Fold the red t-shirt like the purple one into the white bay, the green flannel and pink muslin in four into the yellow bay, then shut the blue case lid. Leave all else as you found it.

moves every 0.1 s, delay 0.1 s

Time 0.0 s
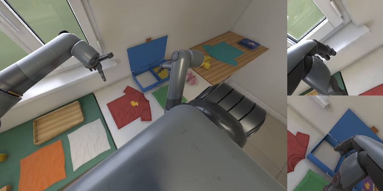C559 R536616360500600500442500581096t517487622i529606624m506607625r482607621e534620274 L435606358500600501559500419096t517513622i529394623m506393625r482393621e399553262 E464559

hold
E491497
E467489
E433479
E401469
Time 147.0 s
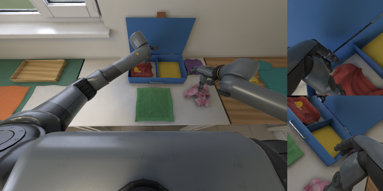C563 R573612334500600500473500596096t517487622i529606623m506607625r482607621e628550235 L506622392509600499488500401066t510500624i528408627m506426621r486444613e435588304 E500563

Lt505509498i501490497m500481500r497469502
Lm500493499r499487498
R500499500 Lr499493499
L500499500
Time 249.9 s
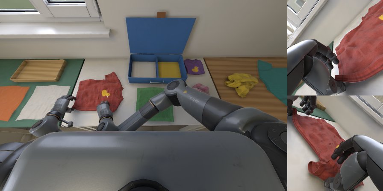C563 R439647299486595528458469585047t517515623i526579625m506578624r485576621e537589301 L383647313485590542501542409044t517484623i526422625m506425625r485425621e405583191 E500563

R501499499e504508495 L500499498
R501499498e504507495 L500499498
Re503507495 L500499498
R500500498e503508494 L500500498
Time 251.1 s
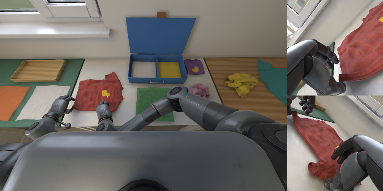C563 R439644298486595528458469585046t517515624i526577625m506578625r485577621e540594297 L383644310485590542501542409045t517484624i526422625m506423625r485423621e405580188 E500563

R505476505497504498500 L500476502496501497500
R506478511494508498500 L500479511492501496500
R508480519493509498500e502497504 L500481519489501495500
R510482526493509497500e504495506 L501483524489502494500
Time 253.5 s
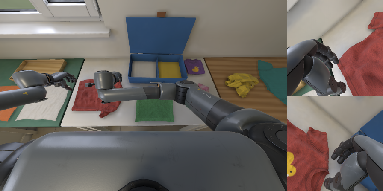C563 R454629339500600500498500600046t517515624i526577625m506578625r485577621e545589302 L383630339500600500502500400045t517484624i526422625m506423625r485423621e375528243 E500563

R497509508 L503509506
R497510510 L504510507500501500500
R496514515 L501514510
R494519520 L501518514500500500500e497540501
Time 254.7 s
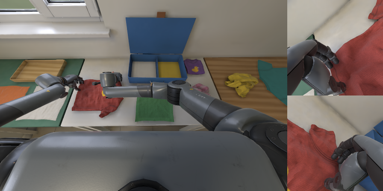C563 R450648353500600500498500600046t517515624i526577624m506578625r485577621e537588302 L384648349500600500502500400045t517484624i526422625m506423625r485423621e373560244 E500563

R500506500e499496503 L500506500
R501503500e500496503 L500504500
Re500497503
Rt500501500
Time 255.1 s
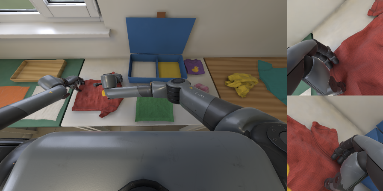C563 R449651353500600500498500600046t517515624i526577624m506578625r485577621e537586303 L384651349500600500502500400045t517484624i526422625m506423624r485423621e374562245 E500563

hold
Li500501500
Rt500503500i500498500m500498500r500498500 Lt500497500i500503500m500502500r500503500
R500501499t500505500i500495500m500495500r500495500 L500501499t500494500i500505500m500505500r500505500
R500501498 L500501497i499505500r500505500
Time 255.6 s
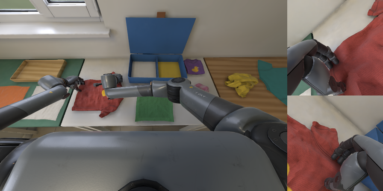C563 R449651353500600500498500600044t517517624i526577624m506577625r485577621e537586303 L384651349500600500502500400043t517483624i526423625m506423624r485424621e374562245 E500563

R501502498t500505500i500496500m500495500r500495500 L500501497t500495500i499505500m500505500r501506500
R501502498t500504500i500496500m500495500r500495500 L500501497t500495500i499506500m500505500r501506500
R501502498t500504500i500496500m500495500r500495500 L500501497i499506500m500505500r501506500
R501502498t500504500i500496500m500495500r500495500 L500501498t500495500i499506500m500505500r501506500
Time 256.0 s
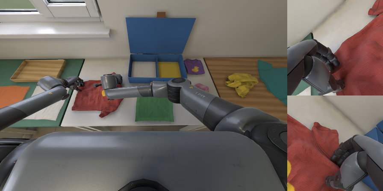C563 R449651352500600500498500600033t516521624i526571624m506571625r485570621e537586303 L384651348500600500502500400030t517477624i526430625m506430624r485431621e374562244 E500563

R501502498t500504500i500496500m500495500r500495500 L500501498t500495500i499506500m500505500r501506500
R500502498t500505500i500496500m500495500r500495500 L500501497t500495500i499506500m500505501r501506500
R500502497t500505500i500496500m500495500r500495500 L500501497t500495499i499507499m500505500r501506500
R501502497t500505500i500496500m500495500r500495500 L500502498t500494500i499507500m500505500r501506500
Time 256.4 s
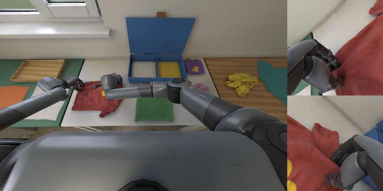C563 R449651351500600500498500600024t516525624i525567625m506565625r486564621e537586303 L384651347500600500502500400019t517472624i525436625m506436625r486439621e373561243 E500563

R501502498t500505500i500496500m500495500r500495500 L500502498t500495500i499506500m500506500r501506499
R501502498t500505500i500496500m500495500r500495500 L500501497t500496500i499505500m500505500r501506499
R501502498t500505500i500495500m500495500r500495500 Lt500494500i499507500m500505500r501506500
R501502498t500506500i500495500m500495500r500495500 L500502497t500494500i499507500m500505500
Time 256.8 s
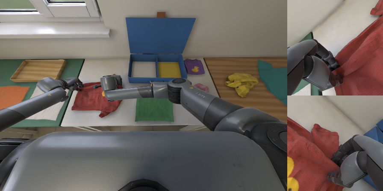C563 R449651350500600500498500600014t516531624i525562625m506559625r486558621e538587303 L384651346500600500502500400007t517467624i524443625m506443625r487446621e373561242 E500563

R501502498t500506500i500495500m500495500r500495500 L500502497i499507499m500505500r500505500
R501502497t500506500i500495500m500495500r500495500 L500502497t500493500i499507498m500506500r500504500
Rt500506500i500495500m500495500r500495500 L499502497t500495499i500504498m500506499
R500502498t500506500i499495500m500494500r500495500 L499502497m500505499
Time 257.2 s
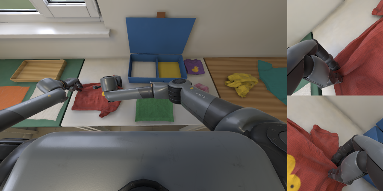C563 R450651349500600500498500600003t517536624i524557625m506553625r487552621e538587303 L384651345500600500502500400001t516465625i524448625m506447626r487451621e373561242 E500563

Rt500507499i499494499m500494499 Lt502483494i499510496m500506497
Rt501503499i499493499m500498499 Lt503471489i499516493m500508495
Ri499492498 L500502499t505462483i498521490m500511494
Rt501511497i500495498m500495498
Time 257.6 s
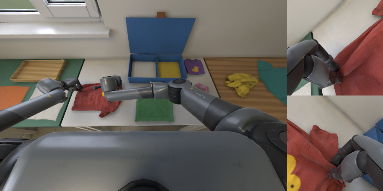C563 R450650349500600500498500600002t516535625i524554626m506552626r487548621e538587303 L384651344500600500502500400000t516466625i524450625m506448625r487452621e373560241 E500563

Rt503523492i499490495m500492496
Rt504534486i499485492m500488494
Rt505537483i498481491m500487493
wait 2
R501499499 L499498499
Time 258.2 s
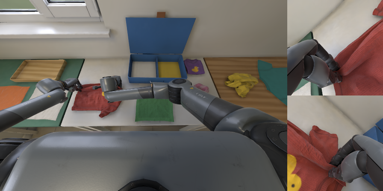C563 R450650349500600500498500600000t516537625i524553625m506553626r487548621e538587303 L384651344500600500502500400000t516464625i524448625m506447626r487452621e373560241 E500563

R502494498 L499494499
R502488497499501500500 L499488498499500500500
R502484495 L499483496
R502483494497500500500 L499482494497500500500
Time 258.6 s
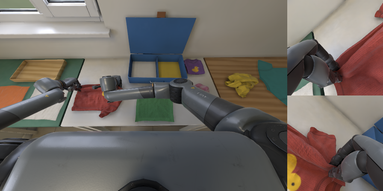C563 R450648347500600499498501600000t516537625i524553625m506553626r487548621e540587303 L384648343500600500502500400000t516464625i524448625m506447626r487452621e373557240 E500563

R502484492496500500500 L500483493496500500500
R501484491496500500500 L500484492496500500500
R501485490496500500500e503495504 L499485490496500500500
R501485489495500499500 L500485489496500500500
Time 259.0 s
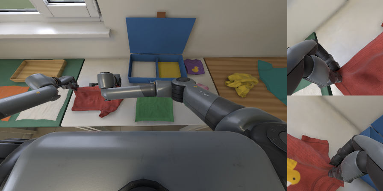C563 R451641344500600495499505600000t516537625i524553625m506553626r487548621e541586304 L383641340500600495502495400000t516464625i524448625m506447626r487452621e372544242 E500563

R501485488495500499500 L501485489495500499500
R501485488496500500500 L500485489495500499500
R501486489495500500500 L501485489495500500500
R501486489493500500500 L501486489493500500500
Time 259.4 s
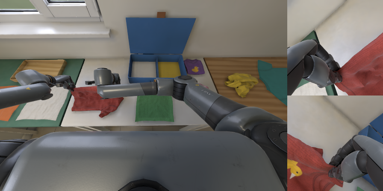C563 R451634339500599488499512599000t516537625i524553625m506553626r487548621e543585306 L383634335501599488502488401000t516464625i524448625m506447626r487452621e375528246 E500563

R500487489492500500500 L500486489492500500500
R500487489491500500500 L500486490491500500500
R500487489491500500500e500492506 L500486490491500500500
R501487489491500499500e501485510 L501487489491500500500
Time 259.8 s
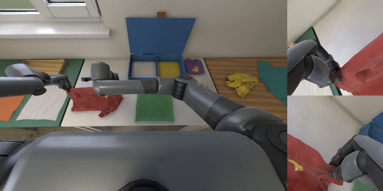C563 R452628333500597477499523597000t515538624i524552625m506554626r487548621e542585306 L383628330500597477502477403000t516464625i524449625m506447626r487452621e383512254 E500563

R501486489491500499500e501484510 L501487489490500500500
R500486488491500500500e502484509 L501487488490500500500
R500487488491500500500e502484509 L501487488491500499500
R501488488490500500500e501484508 L501488489491500499500
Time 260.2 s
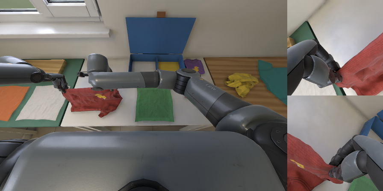C563 R452622328500593464499536593000t515538624i524552625m506554626r487548621e543578310 L383622324500593464502464407000t516464625i524449625m506448626r487452621e386506254 E500563

R501488489491500500500e501485507 L501488489490500500500
R500490491493500500500e501487506 L500490491492500500500
R500493493495500500500e500491504 L500494493495500500500
R500496496497500500500e500496502 L500497497497500500500
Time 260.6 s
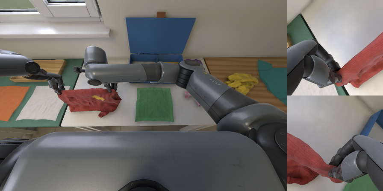C563 R452617322501588452499548588000t515538624i524552625m506554626r487548621e543571313 L384617319501588452501452412000t516464625i524449625m506448626r487452621e387504253 E500563

L500499499
hold
hold
hold
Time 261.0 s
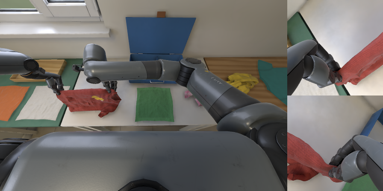C563 R452616321501587450499550587000t515538624i524552625m506554626r487548621e543570313 L384616318501587450501450413000t516464625i524449625m506448626r487452621e387504253 E500563

hold
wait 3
Le496503496
Le493507493
R500501500 L500501500e492509493
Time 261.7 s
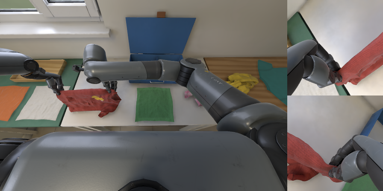C563 R452616321501587450499550587000t515538624i524552625m506554626r487548621e543570313 L384616318501587450501450413000t516464625i524449625m506448626r487452621e386505252 E500563

R500505503e500497501 L500504503
R500509508e501493503 L500509507
R501513512e500491504 L500514511
R501516515 L500517513
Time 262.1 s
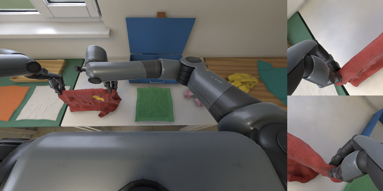C563 R452619324501587450499550587000t515538624i524552625m506554626r487548621e543569314 L383619321501587450501450414000t516464625i524449625m506448626r487452621e382511251 E500563

R500517516 L498517514
R499518515 L498517514
R500516515 L499517515
R501516516 L501517516
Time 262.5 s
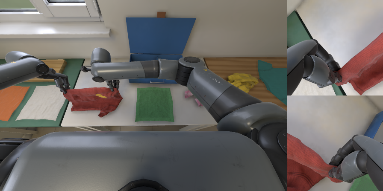C563 R452626331501586450499550586000t515538624i524552625m506554626r487548621e543569314 L383626327501587450501450413000t516464625i524449625m506448626r487452621e373537246 E500563

R501516517 L502516516
R501516518 L501516516
R500515517 L500516515
R499515516 L499516515
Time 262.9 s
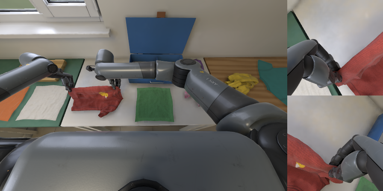C563 R452634338501586450499550586000t515538624i524552625m506554626r487548621e540570313 L383634334501586450501450414000t516464625i524449625m506448626r487452621e373553250 E500563

R500515517 L500516516
R500515517 L500515517
R501516517 L500515517
R500515517e487499496 L500515516
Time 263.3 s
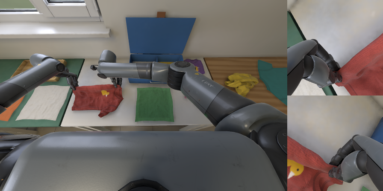C563 R451640345501586450499550586000t515538624i524552625m506554626r487548621e535571311 L383640341501587450501450413000t516464625i524449625m506448626r487452621e375563256 E500563

R500515517e485494497 L500515516
R500513516e484493497 L500514515
R500511513e485495496 L500512513
R500507509e489497496 L500508509
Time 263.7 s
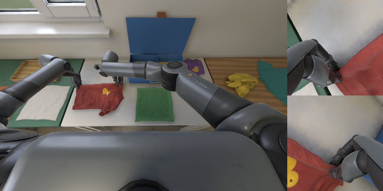C563 R452647353501586449499551586000t515538624i524552625m506554626r487548621e529570309 L383647348501586450501450414000t516464625i524449625m506448626r487452621e379570263 E500563

R500503505 L500503504
R500500501
hold
hold
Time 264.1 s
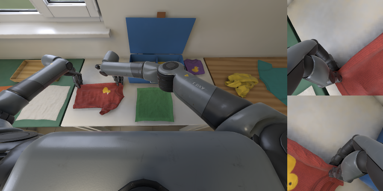C563 R451649354501586450499550586000t515538624i524552625m506554626r487548621e525569308 L383649350501587450501450413000t516464625i524449625m506448626r487452621e381572266 E500563

hold
Rt506534484i499484492m500487493r500501500 Lt505466485i498520491m500510495r500499500
R500499500t504518492i500496497m500498497r499509501e500496502 L500499500t503481492i500505498m500499497r499492501
Rt502493499i501512500m500509498r498523502e501493503 L500498500t501505498i501486500m500486499r498482501
R501498500t501478500i502523501m500521499r498523501 Lt501520499i502477499m500476499r498473500
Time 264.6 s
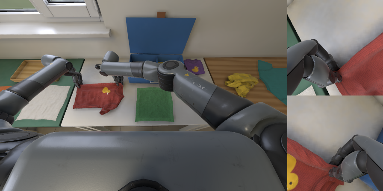C563 R451648354501587450499550587000t516539624i524554625m506555626r487553622e525568308 L383648350501587450501450413000t516463624i524447626m506445625r487448622e381572266 E500563

R501498500t501474500i502521500m500520499r498522500 Lt501524500i502475499m500479500r498481499
R500498500t500481500i502516500r499511498e499494502 L500499500t500519500m500486500r499490499
Rt500493499i501506499m500507499e498492502 L500498500t500507500i501493500m500495500r499494499
R500499500i500502500m500503500 Lt500501500m500499500
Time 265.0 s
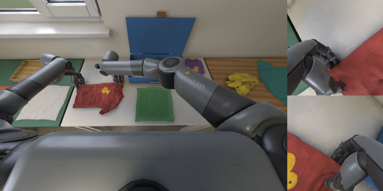C563 R451647354501586450499550586045t517515624i526577625m506576624r485577621e525566309 L383647350501587450501450413045t517484623i526423625m506423624r485426621e380572266 E500563

R500498500t500501500 L500499501
Lr500499500
R500499500 L501499500
R500499500 L501498500i500501500
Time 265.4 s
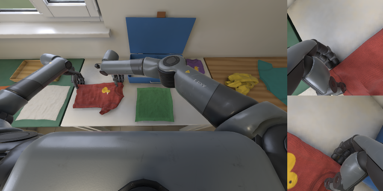C563 R452647354501586450499550586046t517516623i526578625m506578624r485577621e526565310 L383647350501587450501450413046t517484624i526422625m506422625r485422621e380572266 E500563

R500498500 L500498500
hold
L500499500
hold
hold
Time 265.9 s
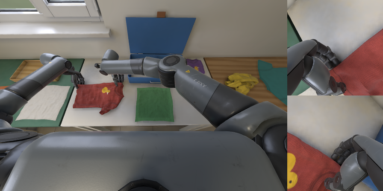C563 R451647355501586450499550586045t517516623i526578625m506578624r485577621e526565310 L383647350501587450501450413045t517484624i526423625m506422625r485422621e380571266 E500563

hold
R500495498503500500500 L500495499503499500500
R500489497507500500500 L500489497506499500500
R501484494511500500500e520484512 L500484494510500500500
R501482490513500500500 L500481491513500500500
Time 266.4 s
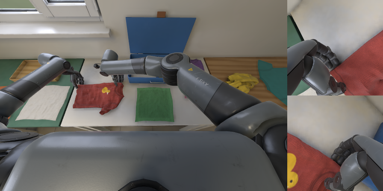C563 R451644354501589454499546589045t517516623i526578625m506578624r485577621e529563312 L383644350501589454502454411045t517484624i526423625m506422624r485422621e379570263 E500563

R501482487514500500500 L500482488514500501500
R500484484514500500500 L500484486514500501500
R500487481513500500500 L500486483514500500500
R500489480513500500500 L501489482514500500500
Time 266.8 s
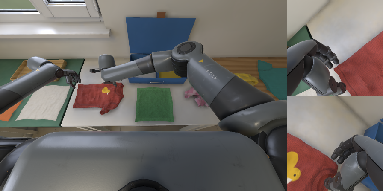C563 R452637349501597474499526597045t517516623i526578625m506578624r485577621e537556316 L383637346500596473502473404045t517484624i526423625m506422624r485422621e374560249 E500563

R500492481511500500500 L501492483511500500500
R501495485508499500500e502494501 L501495487507500499500e499479483
R500497493e500495501 L501498493504500499500e499488493
R500500499e500499500
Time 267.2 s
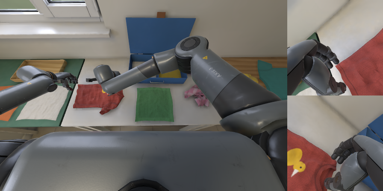C563 R452634342500600491498509600045t517516623i526578625m506578624r485577621e539553318 L383633340500600490502490400045t517484624i526423625m506422624r485422621e372548238 E500563

hold
hold
hold
hold
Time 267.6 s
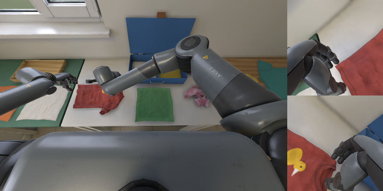C563 R452634342500600491498509600045t517516623i526578625m506578624r485577621e539553317 L383634339500600492502492400045t517484624i526423625m506422624r485422621e372547237 E500563

hold
L499500499
hold
hold
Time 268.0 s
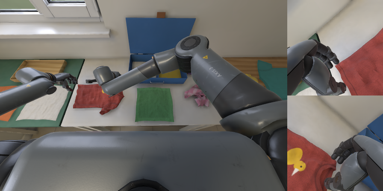C563 R452634342500600491498509600045t517516623i526578625m506578624r485577621e539553317 L383634339500600492502492400045t517484624i526423625m506422624r485422621e372547237 E500563

hold
R500500494501500500500 L501500495
R500501487502500500500 L502501490501500500500
R501503480503500500500 L503503484503501500500
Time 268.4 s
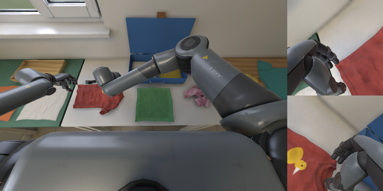C563 R452634340500600492498508600045t517516623i526578625m506578624r485577621e539553317 L383634337500600492502492400045t517484624i526423625m506422625r485422621e372547236 E500563

R501505476503500501500e497500500 L503505480503501500500
R500507476503500501500e495502499 L503508479503500500500
R500509479503500500500 L502509482503499500500
R500511482503500500500 L503511484503500500500
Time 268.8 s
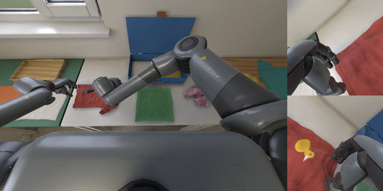C563 R452636330499600497498503600045t517516623i526578625m506578624r485577621e538553317 L384636330500600497502497400045t517484624i526423625m506422624r485422621e373549227 E500563

R501513484503500499500 L503513486503500500500
R501515485 L502516487
R500517487 L502517489
R500516492 L502516493
